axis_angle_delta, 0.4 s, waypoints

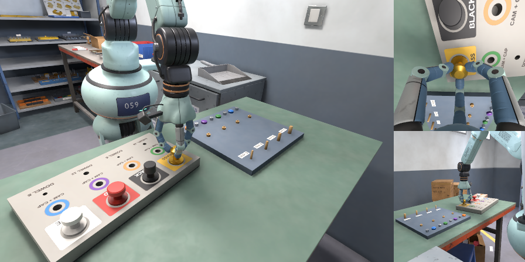R 509 -65 68, 0 0 -100, -93 35 0, 24, tips 0 -20 145, 18 10 145, -17 11 146. Base. Camera 922 -316 383, -70 53 -47, 59 81 4

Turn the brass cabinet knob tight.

position: 0.0 0.0 0.1; rotation: 0.01 -0.01 -1.00 45.5; gripper: 2.8; thumb: 0.0 3.5 -2.5; index: -4.0 -2.3 -3.8; middle: 4.0 -2.5 -3.9
base: -0.1 0.0 0.0
